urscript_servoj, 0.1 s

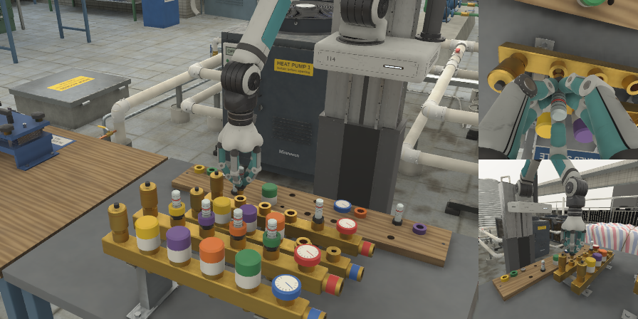R joints 10 49 91 0 40 -58, 638 -99 148, 0 0 -100, 67 75 0, 11, tips 0 -13 147, 13 -4 147, 8 11 147, -8 11 147, -12 -4 147. Torso joints 868. Base. Camera 1520 390 712, -78 -43 -45, -49 87 0
servoj([0.1722, 0.8626, 1.5800, 0.0016, 0.6950, -1.0147])
rq_move(238)
set_thumb([0.000, -0.013, 0.147])
set_index([0.013, -0.004, 0.147])
set_middle([0.008, 0.011, 0.147])
set_ring([-0.008, 0.011, 0.147])
set_little([-0.012, -0.004, 0.147])
set_torso([0.868])
set_base([0.000, 0.000, 0.0000])

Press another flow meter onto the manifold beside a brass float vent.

servoj([0.1724, 0.8682, 1.5789, 0.0017, 0.6906, -1.0149])
rq_move(255)
set_thumb([0.000, -0.004, 0.141])
set_index([0.000, 0.001, 0.138])
set_middle([0.001, 0.000, 0.140])
set_ring([0.001, -0.002, 0.139])
set_little([0.000, 0.000, 0.140])
